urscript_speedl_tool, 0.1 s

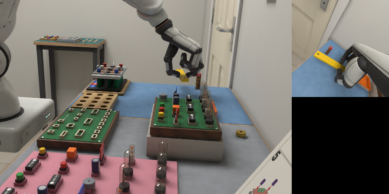R 149 275 1098, 1 100 0, 100 -1 -2, 9, tips 24 44 154, 26 85 157, 9 63 90, -14 59 80, -31 59 73. Base. Camera 338, 1 31 95, 100 -4 0

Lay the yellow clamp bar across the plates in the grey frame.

speedl(in_tool([0.005, -0.170, -0.160, 0.02, -0.05, 0.08]), a=5)
rq_move(255)
set_thumb([0.000, 0.000, 0.000])
set_index([0.000, 0.000, 0.000])
set_middle([0.000, 0.000, 0.000])
set_ring([0.000, 0.000, 0.000])
set_little([0.000, 0.000, 0.000])
set_base([0.000, 0.000, 0.00])
